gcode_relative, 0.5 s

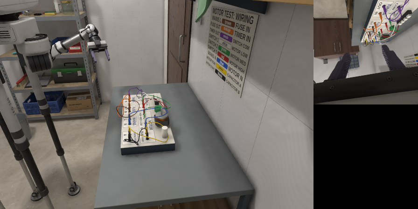R 496 235 270, 28 -73 -63, 93 36 0, 70. Base. Camera 691 -989 636, 10 86 -50, 99 -12 -1

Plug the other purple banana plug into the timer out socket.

M2
